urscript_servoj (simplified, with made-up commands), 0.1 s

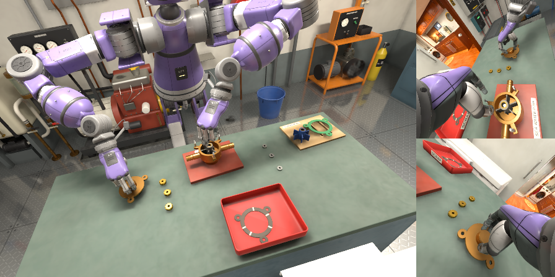R joints 113 80 -120 123 -146 38 -118, 433 -294 43, 0 1 -100, 99 17 0, 30, tips 15 25 124, 24 70 125, 6 71 125, -10 43 56. L joints 130 37 -118 123 59 -39 50, 436 9 143, 0 1 -100, -61 79 0, 19, tips 15 -23 124, 15 -70 125, 6 -43 74, -10 -40 66. Torso joints 432. Base. Camera 952 -94 607, -74 14 -66, 28 95 -12
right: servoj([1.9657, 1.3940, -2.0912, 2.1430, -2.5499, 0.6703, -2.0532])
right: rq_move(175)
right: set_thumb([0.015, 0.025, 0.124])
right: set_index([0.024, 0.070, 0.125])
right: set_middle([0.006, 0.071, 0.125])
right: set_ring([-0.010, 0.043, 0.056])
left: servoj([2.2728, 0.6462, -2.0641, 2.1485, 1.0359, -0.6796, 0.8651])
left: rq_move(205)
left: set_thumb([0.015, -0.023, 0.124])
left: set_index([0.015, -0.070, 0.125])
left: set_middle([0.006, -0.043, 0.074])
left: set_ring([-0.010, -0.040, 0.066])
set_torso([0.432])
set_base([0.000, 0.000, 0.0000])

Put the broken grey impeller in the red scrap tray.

right: servoj([1.9636, 1.3926, -2.0919, 2.1423, -2.5514, 0.6704, -2.0513])
right: rq_move(214)
right: set_thumb([0.016, 0.044, 0.118])
right: set_index([0.022, 0.059, 0.122])
right: set_middle([0.007, 0.061, 0.122])
right: set_ring([-0.010, 0.042, 0.057])
left: servoj([2.2797, 0.6505, -2.1010, 2.1758, 1.0565, -0.6073, 0.7699])
left: set_index([0.015, -0.071, 0.125])
left: set_ring([-0.010, -0.040, 0.067])
set_torso([0.433])
